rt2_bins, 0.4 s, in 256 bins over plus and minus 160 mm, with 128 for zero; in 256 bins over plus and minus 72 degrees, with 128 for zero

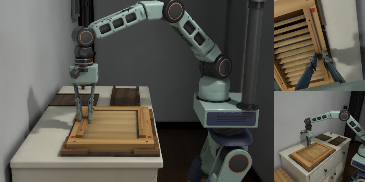R 555 305 50, 0 0 -100, 100 0 0, 20. Base. Camera 389 1626 480, -1 -97 -25, -100 1 1

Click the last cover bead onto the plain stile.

0 128 128 123 128 128 128 238 128 128 128
